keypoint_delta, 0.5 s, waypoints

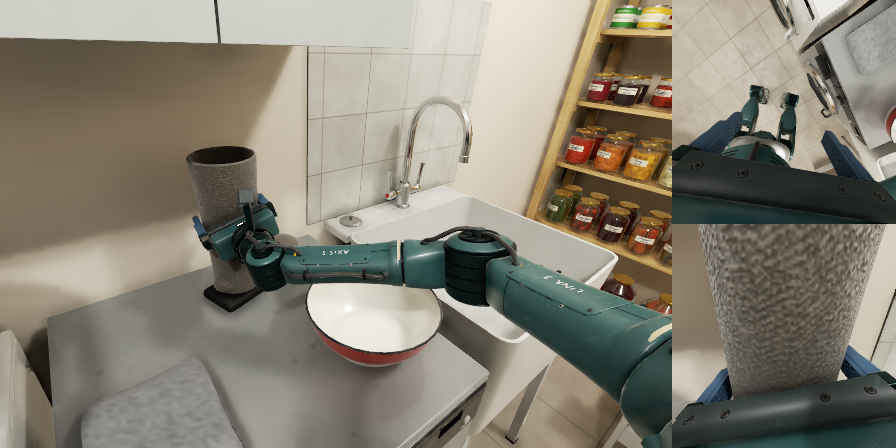R -199 310 628, -53 -3 85, 82 -29 50, 110. L 4 138 -63, 0 100 0, 14 0 99, 110. Camera 1350, 2 47 88, 100 -4 0

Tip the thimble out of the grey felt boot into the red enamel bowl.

R499505499497501499505498503 L500500499
